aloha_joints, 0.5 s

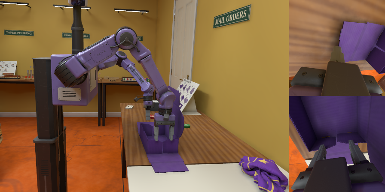R joints 129 2 11 98 -8 -38 -66, 506 -186 890, 0 0 -100, 99 12 0, 66. L joints 114 54 35 109 -60 -50 57, 457 247 856, 2 -24 -97, 11 -96 24, 0. Torso joints 787. Base. Camera 342 -1230 1306, 6 98 -19, 100 -5 4
[1.994, 0.948, 0.618, 1.895, -1.052, -0.873, 0.994, 0.00, 2.254, 0.032, 0.190, 1.713, -0.141, -0.667, -1.157, 0.70, 0.787, 0.000, 0.000, 0.000]

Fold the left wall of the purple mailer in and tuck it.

[1.953, 0.922, 0.610, 1.861, -1.073, -0.839, 0.983, 0.00, 2.224, 0.031, 0.188, 1.693, -0.143, -0.659, -1.161, 0.70, 0.786, 0.000, 0.000, 0.000]
